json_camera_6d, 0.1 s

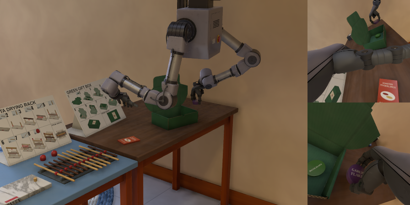R 284 -9 2807, 6 95 30, -41 -25 88, 51, tips 15 13 124, 23 79 125, 5 79 125, -12 42 56, -28 39 51. L -161 44 2421, 14 89 44, -33 46 -83, 93, tips 115 2 63, 26 -106 124, 5 -106 126, -16 -107 122, -39 -101 104. Base. Camera 1707, 0 -96 -28
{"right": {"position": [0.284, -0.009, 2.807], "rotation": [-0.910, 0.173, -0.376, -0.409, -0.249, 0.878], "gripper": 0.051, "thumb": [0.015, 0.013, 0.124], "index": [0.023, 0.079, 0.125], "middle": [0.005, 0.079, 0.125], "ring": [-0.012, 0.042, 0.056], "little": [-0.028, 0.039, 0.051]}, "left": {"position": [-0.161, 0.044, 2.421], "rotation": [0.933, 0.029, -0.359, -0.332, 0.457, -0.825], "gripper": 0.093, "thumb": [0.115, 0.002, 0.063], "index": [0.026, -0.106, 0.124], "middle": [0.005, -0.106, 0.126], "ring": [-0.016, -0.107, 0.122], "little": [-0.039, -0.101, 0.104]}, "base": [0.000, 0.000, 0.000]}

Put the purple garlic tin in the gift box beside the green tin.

{"right": {"position": [0.266, -0.006, 2.797], "rotation": [-0.832, 0.169, -0.528, -0.555, -0.232, 0.799], "gripper": 0.036, "thumb": [0.016, 0.030, 0.122], "index": [0.022, 0.070, 0.124], "middle": [0.005, 0.070, 0.123], "ring": [-0.012, 0.042, 0.056], "little": [-0.027, 0.039, 0.051]}, "left": {"position": [-0.161, 0.044, 2.422], "rotation": [0.933, 0.029, -0.359, -0.331, 0.458, -0.825], "gripper": 0.092, "thumb": [0.115, 0.001, 0.064], "index": [0.026, -0.106, 0.124], "middle": [0.005, -0.106, 0.126], "ring": [-0.016, -0.106, 0.122], "little": [-0.040, -0.101, 0.103]}, "base": [0.000, 0.000, 0.000]}
